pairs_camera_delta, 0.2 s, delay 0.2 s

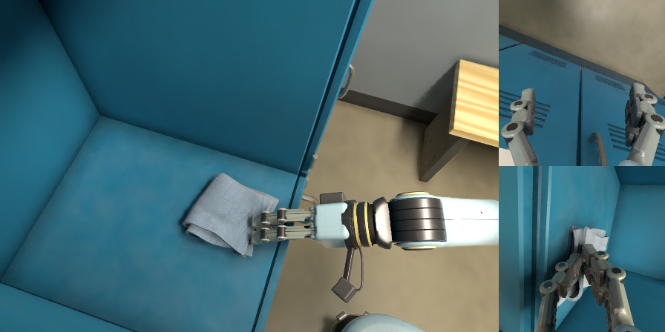R 14 102 618, -92 12 38, -40 -39 -83, 3. L 27 656 516, -3 46 89, 4 89 -46, 104. Camera 1636, 3 -46 -89

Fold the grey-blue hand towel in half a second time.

R: position x=+1 y=+0 z=+5 rotation rx=+2.7 ry=-1.0 rz=-1.6 grip=-3 | L: position x=+0 y=+0 z=+0
